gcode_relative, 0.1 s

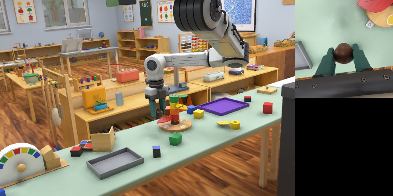R 718 -65 937, 0 -1 -100, 12 -99 1, 40. Base. Camera -352 521 1368, 86 -43 -28, -47 -88 -7

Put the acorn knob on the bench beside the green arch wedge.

G91 G1 X-7.3 Y11.1 Z-18.0 A0.2 B0.0 C-2.3 S1.3
